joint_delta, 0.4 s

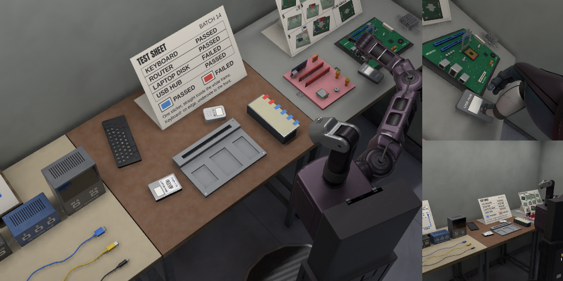R joints 107 58 -122 65 -115 70 -89, 563 -521 897, 9 -3 -100, 26 -96 5, 26, tips 13 20 104, 18 59 105, 4 59 105, -11 60 102, -23 61 92. Torso joints 566. Base. Camera -524 589 2430, 53 -21 -82, -40 -92 -2

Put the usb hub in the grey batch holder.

R470520456582363466574533t500483500i500517500m500517500r500516500l501516498 B500500500
